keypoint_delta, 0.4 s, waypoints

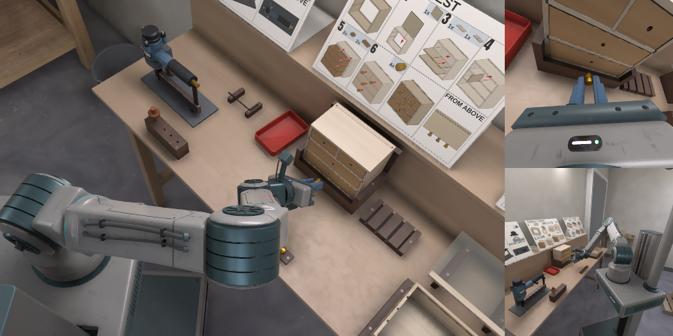R 194 956 522, 70 54 46, 71 -44 -55, 15. Base. Camera 1030, 3 86 51, 100 -4 0

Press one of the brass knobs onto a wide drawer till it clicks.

R515513511514478505502489505 B500500500
